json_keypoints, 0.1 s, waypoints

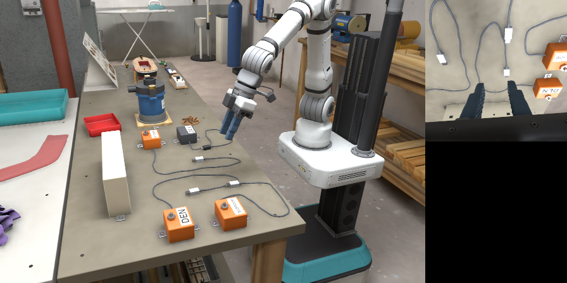R 534 231 989, 40 2 -92, -3 100 1, 34. Base. Camera 859 1077 1414, -28 -85 -45, -95 32 0
{"arm": {"points": [486.1, 228.3, 1098.8, 534.6, 203.7, 988.5, 532.9, 257.5, 988.8]}, "base": [0.0, 0.0, 0.000]}

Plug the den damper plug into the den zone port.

{"arm": {"points": [520.3, 243.3, 1074.0, 571.5, 220.6, 964.9, 569.1, 271.5, 965.0]}, "base": [-0.5, 0.0, 0.000]}
